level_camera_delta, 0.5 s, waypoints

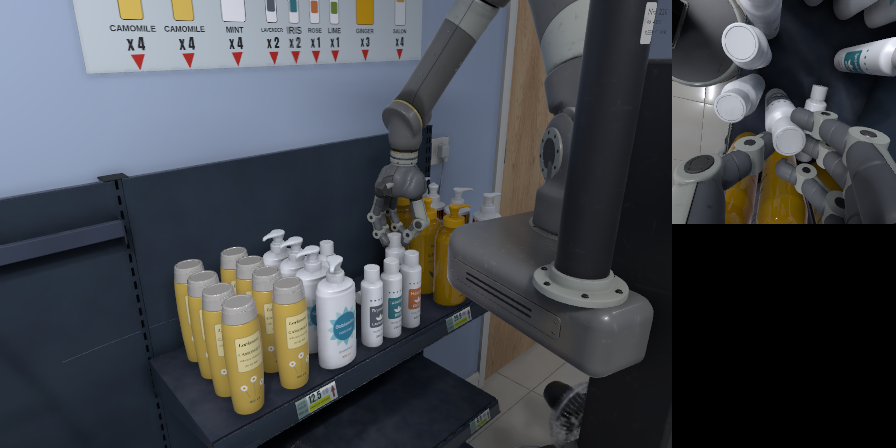R 135 401 1044, -4 100 4, -78 -6 63, 21, tips 0 -19 174, 30 15 178, 0 25 179, -30 2 173. Base. Camera 601, -1 33 94, 100 3 0

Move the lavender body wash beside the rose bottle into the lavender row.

R467492495501466501486t500522490i500484493m500479493r500500500 B500500500
